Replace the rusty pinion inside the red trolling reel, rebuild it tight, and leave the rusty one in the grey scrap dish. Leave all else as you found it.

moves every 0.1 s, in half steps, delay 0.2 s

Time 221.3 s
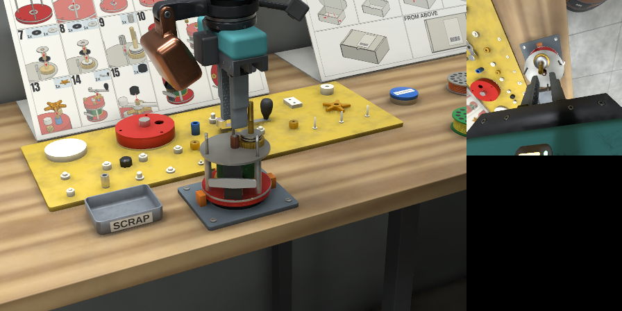C527 R497600469500600500542500409022

R503538499
R502534501
R504522502
hold
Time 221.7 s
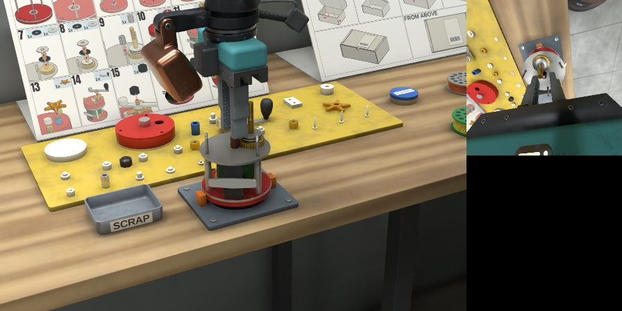C527 R497605469500600500542500409022

hold
R503498499
R503498499500500500487
hold
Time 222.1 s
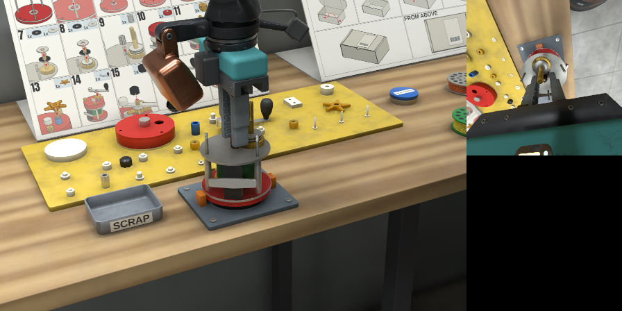C527 R497606469500600500542500409022

hold
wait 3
R503482499
R503468499
R502454501
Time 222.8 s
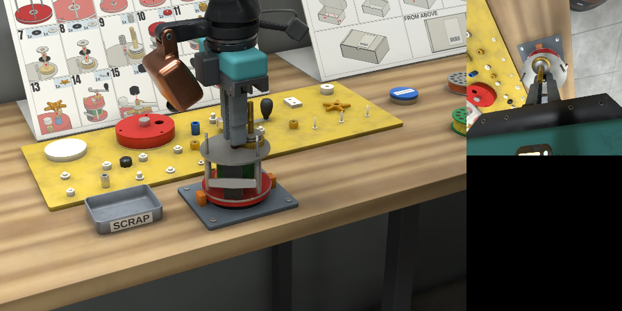C527 R497606469500600500542500409011

R500446500502502501500
R494432499500522500500
R478420494500546500500
R437426484500580500500
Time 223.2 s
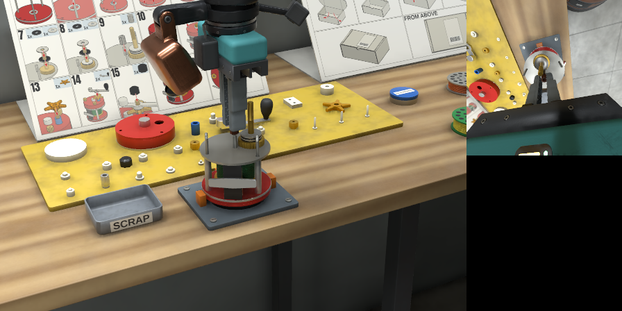C527 R496599469500600500540500408011

R394446475500606500500
R362480466500624500500
R349512463500634500500
R363558466500638500500
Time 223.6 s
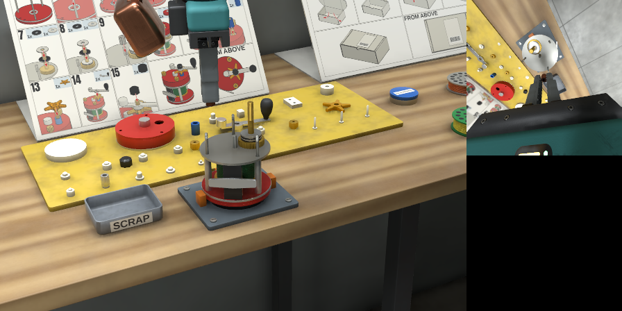C527 R484590466500600500493500400011

R387596471500636500500
R423624481501628502500
R455632488501612502500
R479616493501578501500
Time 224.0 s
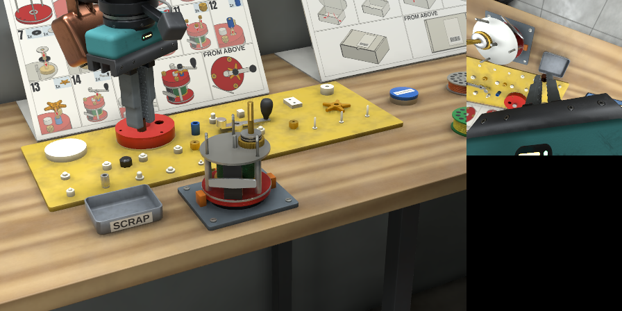C527 R464601462501600500429500430011

R492590497
R499554497
R501526498
hold
